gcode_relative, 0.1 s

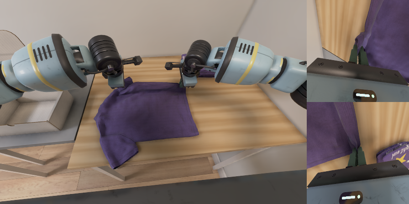R 622 -183 48, 34 0 -94, 94 1 34, 4. L 611 97 100, 47 0 -88, -88 -3 -47, 6. Base. Head -5 52. Camera 204 -6 459, 61 -5 -79, -9 -100 0

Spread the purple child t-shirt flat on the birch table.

T1 G91 G1 X-1.7 Y0.5 Z-0.9 A-0.2 B-1.8 C-0.1 S0.7
T2 G91 G1 X-7.4 Y-0.4 Z-3.1 A-0.2 B-0.7 C0.6 S6.9
